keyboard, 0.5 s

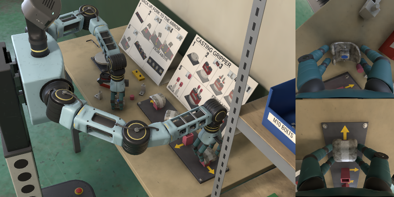R 261 1163 1041, 0 100 -1, -87 0 -49, 53, tips 18 -34 131, 19 35 131, -19 34 131, -19 -32 131. L -105 1208 1390, 0 100 0, 4 0 100, 74, tips 18 45 131, 19 -45 131, -19 -45 131, -19 46 131. Base. Camera 2116, 2 65 76, 100 -3 0

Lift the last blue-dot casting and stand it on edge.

R> r2 z32 thumb 0 -20 1 index 0 23 1 middle 0 24 1 ring 0 -25 1 L> f1 s1 x23 thumb 0 -4 0 index 0 6 0 middle 0 5 0 ring 0 -6 0
